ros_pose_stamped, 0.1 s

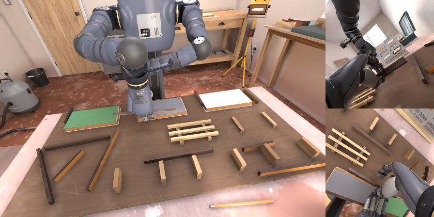R 585 -60 157, -71 3 -70, 70 -6 -71, 34, tips 15 22 124, 23 71 125, 6 71 125, -10 40 66, -22 39 60. L 539 -110 113, 71 0 -71, -71 0 -71, 13, tips 16 -32 124, 25 -60 125, 7 -60 125, -10 -43 56, -22 -41 51. Base. Camera 1009 -46 482, -78 7 -63, 14 99 -6
right_pose: {position: {x: 0.5854, y: -0.0602, z: 0.1569}, orientation: {x: -0.677, y: -0.628, z: 0.271, w: 0.272}}
right_gripper: {position: 0.0340}
right_thumb: {thumb_x: 0.0151, thumb_y: 0.0224, thumb_z: 0.1245}
right_index: {index_x: 0.0233, index_y: 0.0714, index_z: 0.1253}
right_middle: {middle_x: 0.0061, middle_y: 0.0714, middle_z: 0.1253}
right_ring: {ring_x: -0.0099, ring_y: 0.0402, ring_z: 0.0661}
right_little: {little_x: -0.0215, little_y: 0.0390, little_z: 0.0596}
left_pose: {position: {x: 0.5388, y: -0.1099, z: 0.1134}, orientation: {x: -0.654, y: 0.653, z: -0.270, w: 0.271}}
left_gripper: {position: 0.0131}
left_thumb: {thumb_x: 0.0158, thumb_y: -0.0317, thumb_z: 0.1243}
left_index: {index_x: 0.0250, index_y: -0.0597, index_z: 0.1251}
left_middle: {middle_x: 0.0067, middle_y: -0.0598, middle_z: 0.1253}
left_ring: {ring_x: -0.0099, ring_y: -0.0427, ring_z: 0.0560}
left_little: {little_x: -0.0217, little_y: -0.0414, little_z: 0.0513}
base: {forward: 0.0000, left: 0.0000, turn_left: 0.000}

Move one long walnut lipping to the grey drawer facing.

right_pose: {position: {x: 0.5837, y: -0.0512, z: 0.1412}, orientation: {x: -0.677, y: -0.622, z: 0.277, w: 0.280}}
right_gripper: {position: 0.0342}
right_thumb: {thumb_x: 0.0152, thumb_y: 0.0223, thumb_z: 0.1245}
right_index: {index_x: 0.0233, index_y: 0.0706, index_z: 0.1254}
right_middle: {middle_x: 0.0061, middle_y: 0.0710, middle_z: 0.1254}
right_ring: {ring_x: -0.0099, ring_y: 0.0403, ring_z: 0.0654}
right_little: {little_x: -0.0214, little_y: 0.0391, little_z: 0.0596}
left_pose: {position: {x: 0.5385, y: -0.1098, z: 0.1134}, orientation: {x: -0.654, y: 0.653, z: -0.270, w: 0.272}}
left_gripper: {position: 0.0004}
left_thumb: {thumb_x: 0.0189, thumb_y: -0.0607, thumb_z: 0.1124}
left_index: {index_x: 0.0220, index_y: -0.0460, index_z: 0.1200}
left_middle: {middle_x: 0.0054, middle_y: -0.0456, middle_z: 0.1185}
left_ring: {ring_x: -0.0100, ring_y: -0.0429, ring_z: 0.0559}
left_little: {little_x: -0.0213, little_y: -0.0414, little_z: 0.0513}
